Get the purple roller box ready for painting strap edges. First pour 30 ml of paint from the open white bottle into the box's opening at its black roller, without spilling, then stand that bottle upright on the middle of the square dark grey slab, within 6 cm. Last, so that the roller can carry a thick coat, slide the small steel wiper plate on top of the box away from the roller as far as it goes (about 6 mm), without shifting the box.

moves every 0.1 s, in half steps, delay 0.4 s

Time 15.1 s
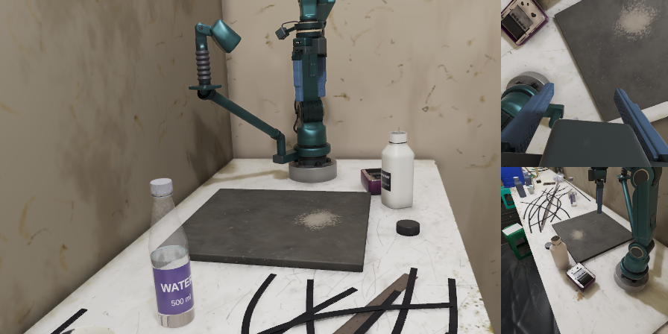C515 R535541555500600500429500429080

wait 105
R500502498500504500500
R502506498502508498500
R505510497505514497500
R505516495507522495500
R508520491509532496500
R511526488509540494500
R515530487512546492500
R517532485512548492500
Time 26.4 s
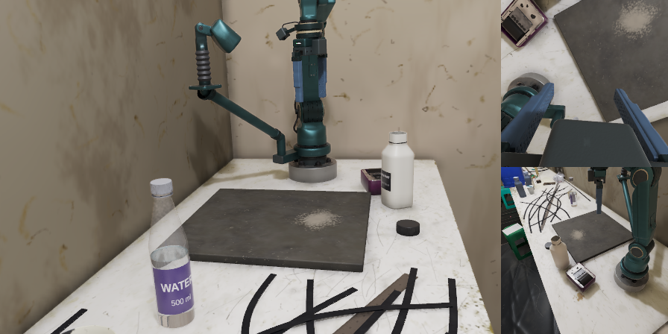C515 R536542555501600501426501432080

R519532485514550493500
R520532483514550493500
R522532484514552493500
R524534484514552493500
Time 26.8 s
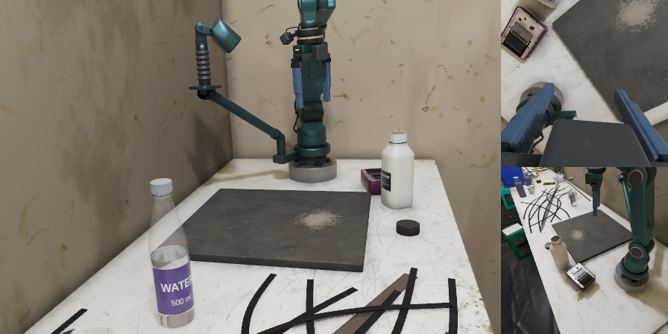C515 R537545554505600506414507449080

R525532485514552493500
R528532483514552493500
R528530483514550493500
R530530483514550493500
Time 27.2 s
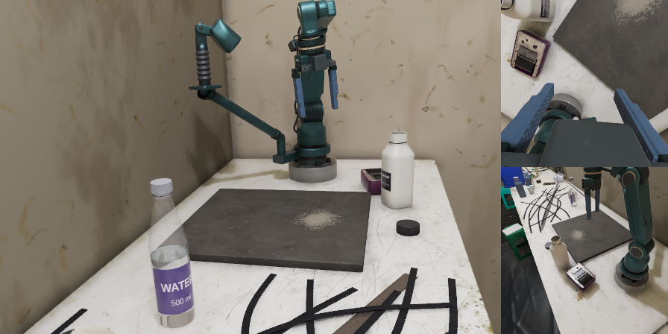C515 R540550551511599511404514474080

R532530484516550493500
R534530484516552493500
R536528483516552491500
R538526483516550491500
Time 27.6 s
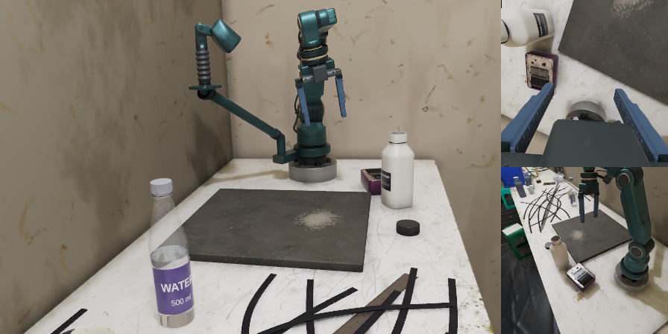C515 R544555549518597514402518502080

R540526483518550491500
R540526481518550491500
R542524482518550493500
R542522482518550493500
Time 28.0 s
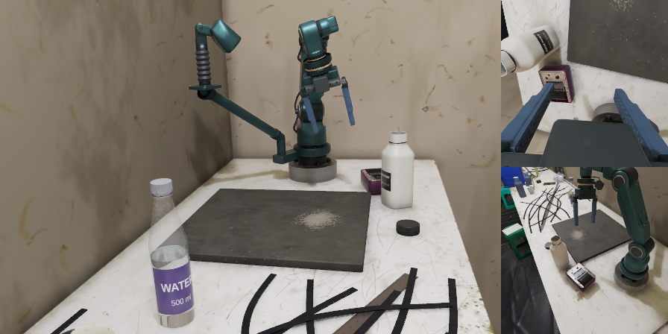C515 R550560546526595516407521530080

R544520484520550492500
R546520485520548492500
R546520485520548492500
R548518483520548492500
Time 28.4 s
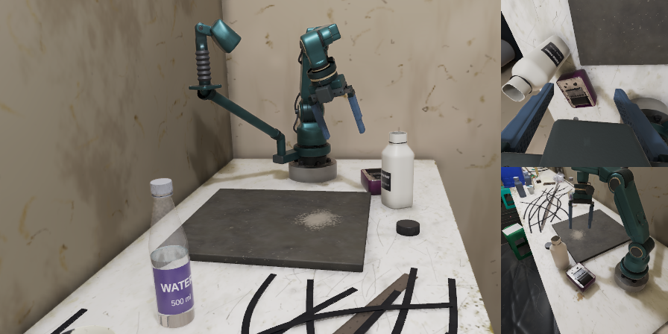C515 R556564543535592517419520555080

R548516483522548490500
R548516483522548490500
R548514485524546491500
R548512485522544492500
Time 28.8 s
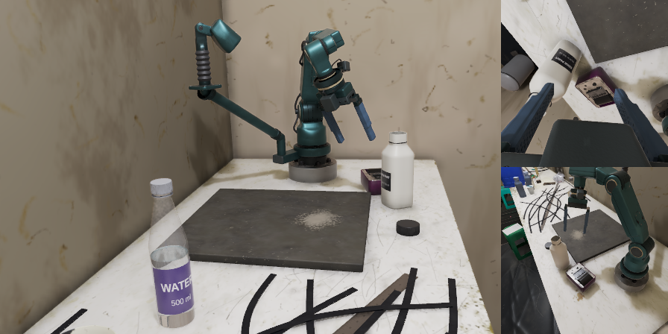C515 R563567541543589517436516575080

R544510486520540492500
R537508489518534493500
R528506491513526494500
R520504494509518496500
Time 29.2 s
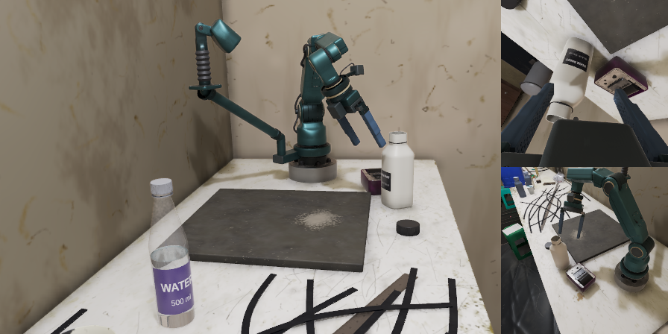C515 R570569539551585516458509590080

hold
R504502499502506498500
R502500500
hold
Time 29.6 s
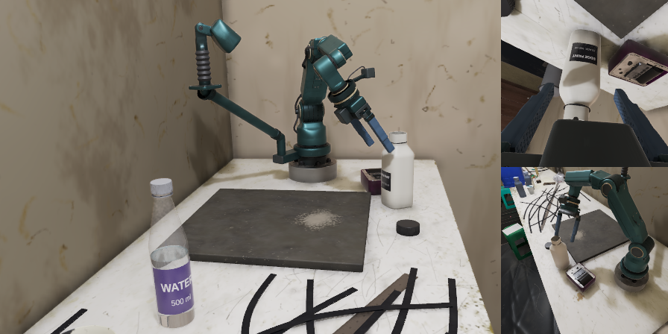C515 R575570537556582514474502597080

hold
hold
hold
hold
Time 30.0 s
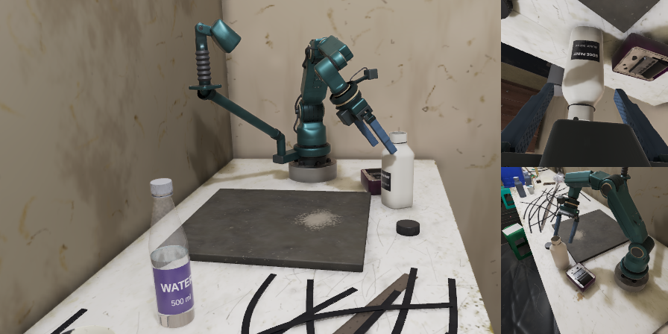C515 R576571537557581513478500598080

hold
hold
hold
hold
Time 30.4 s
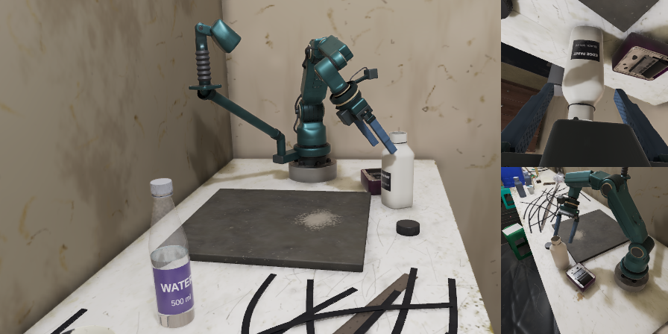C515 R576570537558581513478500598080

hold
hold
hold
hold
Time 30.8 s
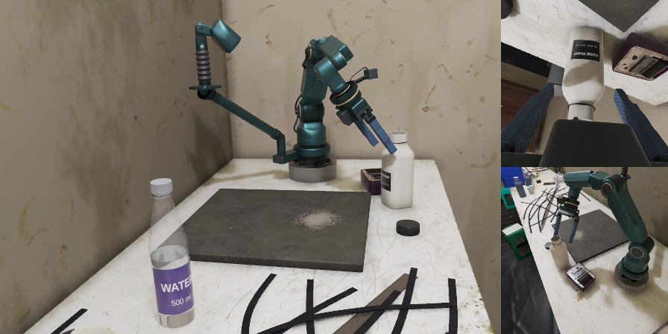C515 R576570537558581513478500598080

hold
R504506501
R510516502500498500500
R522532504
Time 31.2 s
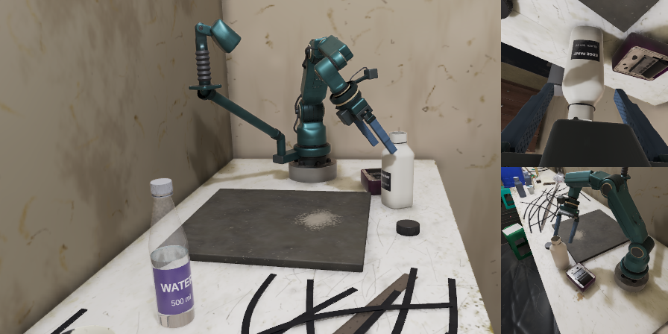C515 R576570537558581513478500598080

R529550506
R537564509502498500500
R541574510
R541578510
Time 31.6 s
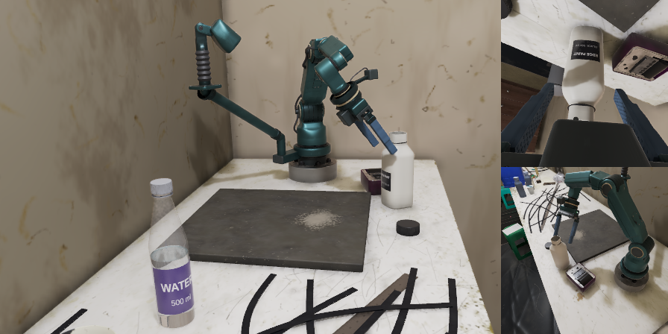C515 R577572537558581513478500597080

R539578510
R535570509
R529560508
R521544506
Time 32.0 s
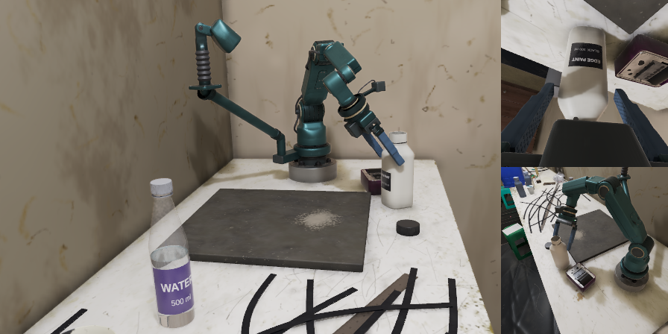C515 R583581538557581514477500597080

R514530503
R508518502
hold
hold
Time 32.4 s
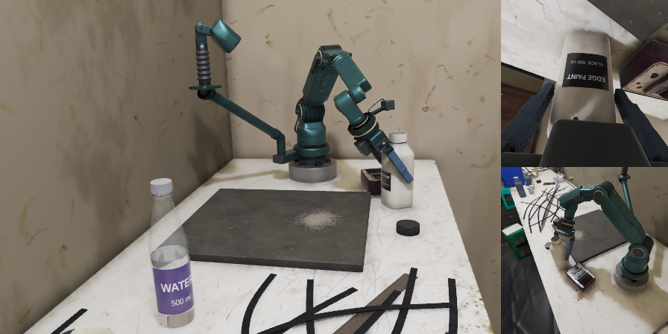C515 R588592539557581514476499597080

hold
hold
R500500500500500500460
R500500500500500500460
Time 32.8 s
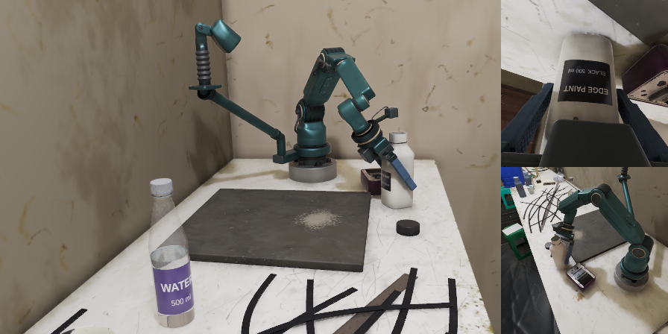C515 R589595539557581514476500597080

R500500500500500500460
R500500500500500500490
R500500500498500500490
R500500500498500500490
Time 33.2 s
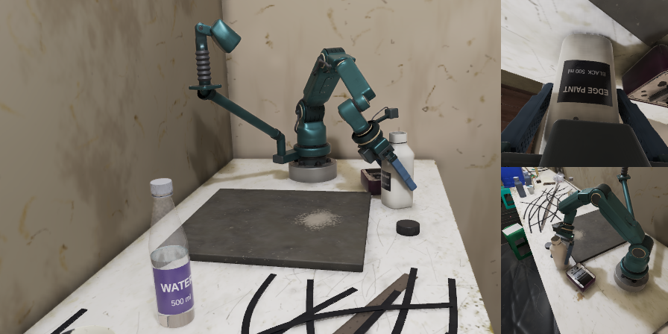C515 R589595539557581514477500597067

hold
hold
hold
hold
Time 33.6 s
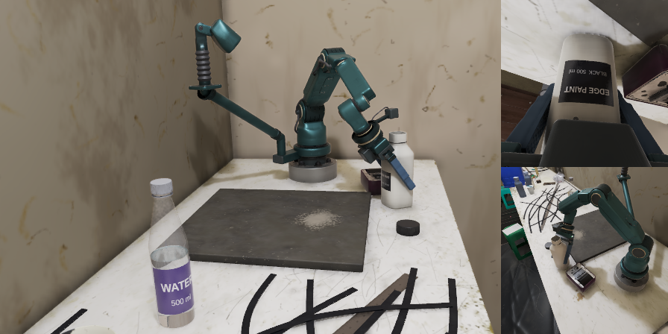C515 R589595539557581514477500597067

hold
hold
hold
hold
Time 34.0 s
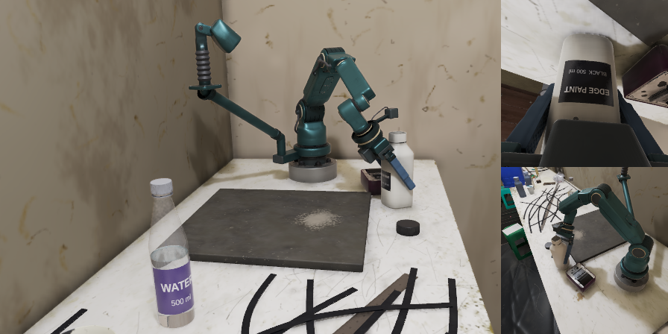C515 R589595540557581514477500597067

hold
hold
hold
hold
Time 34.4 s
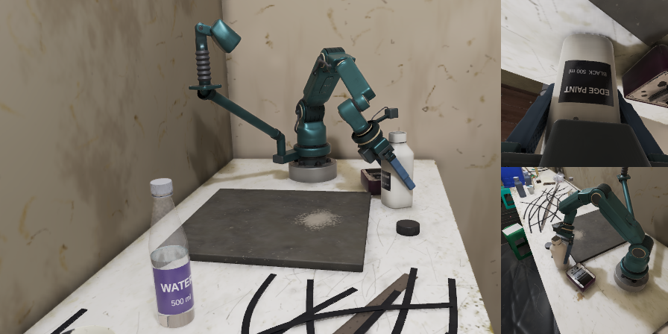C515 R589595540557581514477500597067

hold
hold
hold
hold
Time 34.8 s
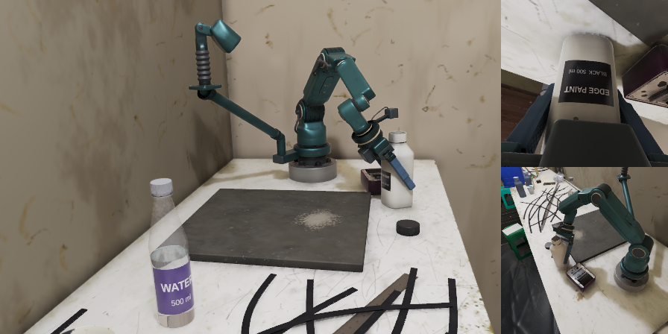C515 R589595540557581514477500597067

hold
hold
hold
R500494500
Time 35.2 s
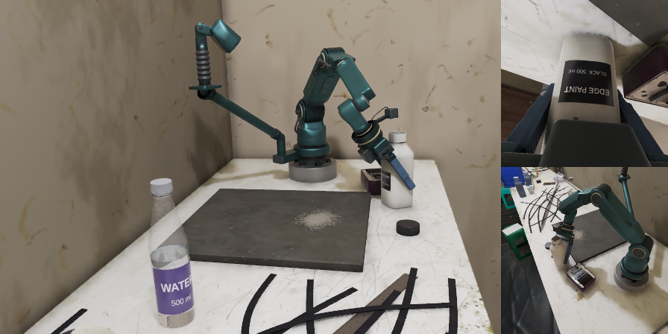C515 R589595540557581514477500597067

R500488500
R500474500500498500500
R500462502
R497448505502492502500
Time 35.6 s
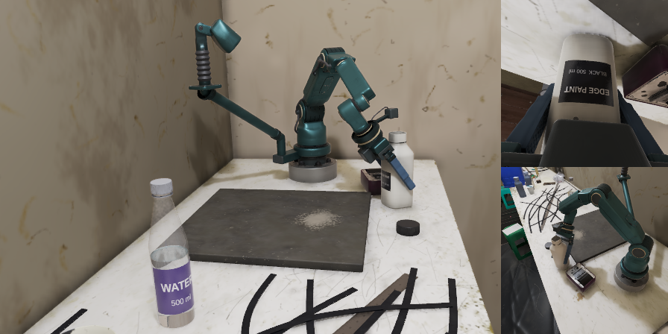C515 R589595540557581514477500597067

R493438513503488507500
R488434520504480511500
R484438529507474516500
R476446538508468520500
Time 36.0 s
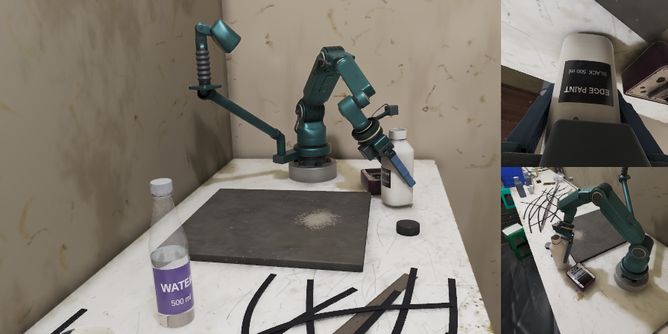C515 R589591540557581514476500597067

R470454547511466525500
R462462556510464531500
R459468561511466535500
R454476566509466536500
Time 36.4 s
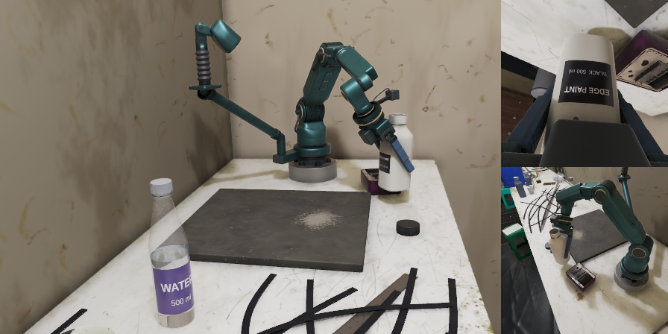C515 R588582543550584522466496594067

R452484570509468538500
R447492571508470540500
R446500575506470542500
R442508576504472544500
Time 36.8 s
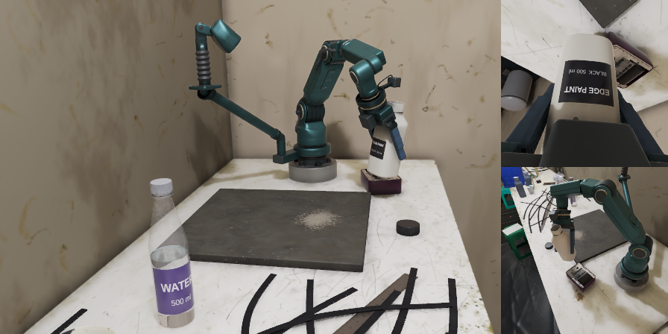C515 R583576551532589534451484586067

R442516578501472545500
R440524578501474545500
R442532578501476545500
R443534570499478545500
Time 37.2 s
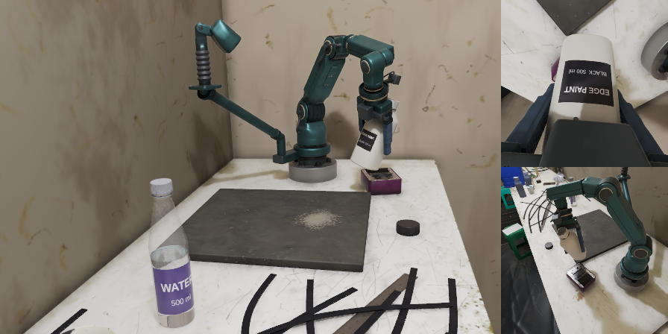C515 R575576562506591541443470576067

R447536561498482542500
R454532546496486542500
R461528533496490540500
R468524518497494538500
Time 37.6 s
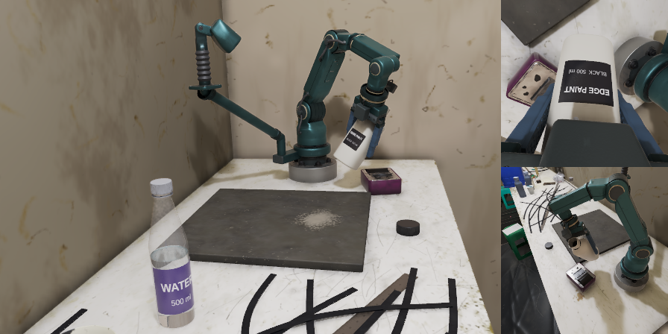C515 R566580574479589540442456568067

R474520509497496536500
R479518502495498536500
R484516499495500534500
R486512497496500532500
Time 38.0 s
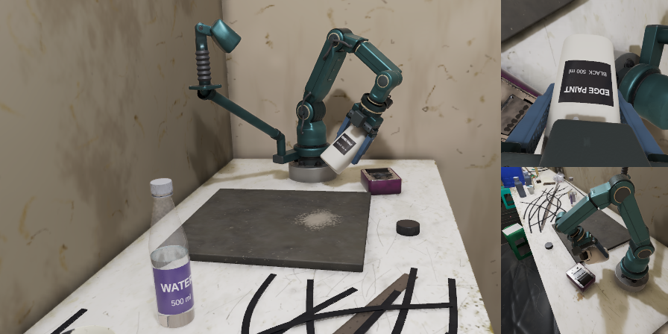C515 R559585581457583536448445565067

R488510498496500530500
R490508498495500527500
R492508498495500524500
R494506499497500518500
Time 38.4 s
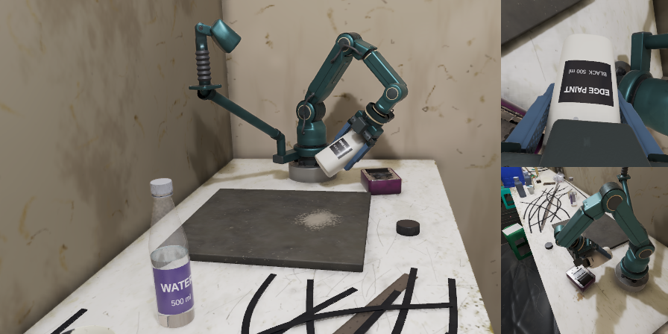C515 R556588582442574534458437565067

R496504499497500514500
R498502500498500510500
R498500500
hold
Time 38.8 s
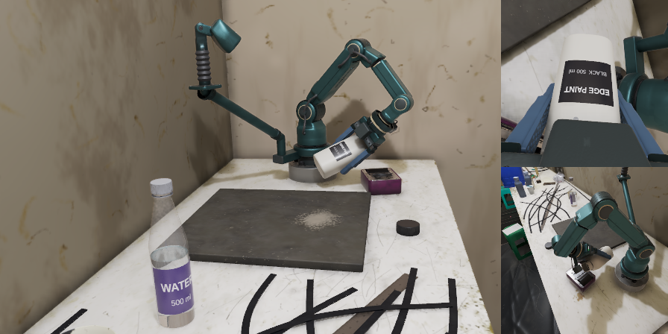C515 R554590582432566533467433567067

hold
hold
hold
hold
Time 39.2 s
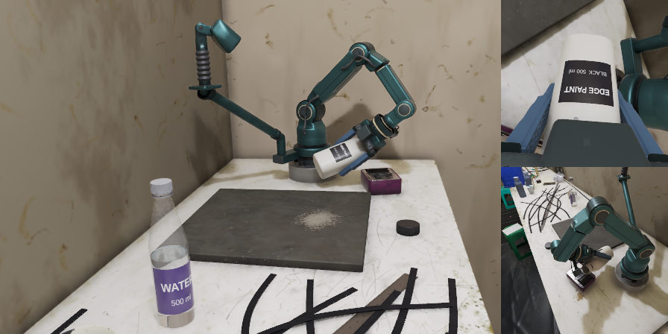C515 R554590582429563532471432568067

hold
hold
hold
hold
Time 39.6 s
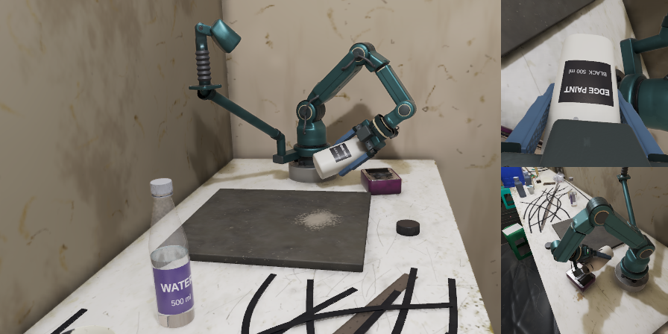C515 R553590582429563532471432568067

hold
hold
hold
hold
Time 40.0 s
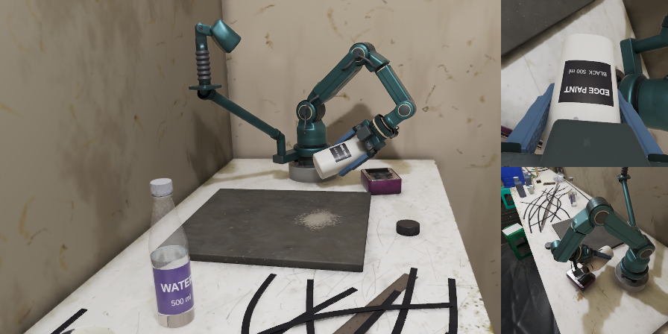C515 R553590582429563532471432568067

hold
hold
hold
hold
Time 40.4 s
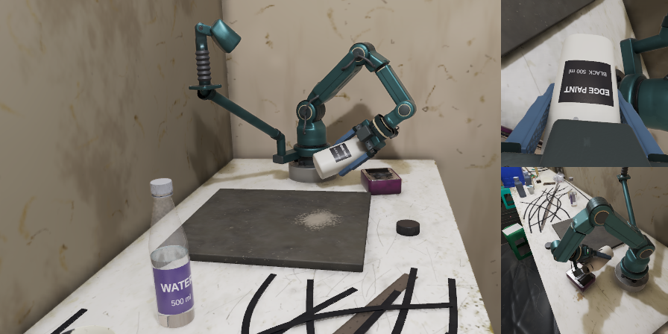C515 R553590582429563532471432568067

hold
hold
hold
hold
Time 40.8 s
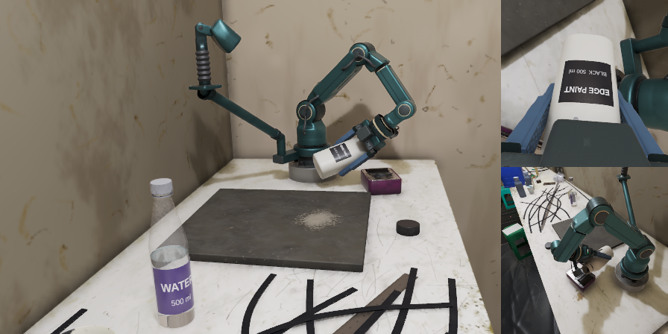C515 R553590582429563532471432568067

hold
hold
hold
hold
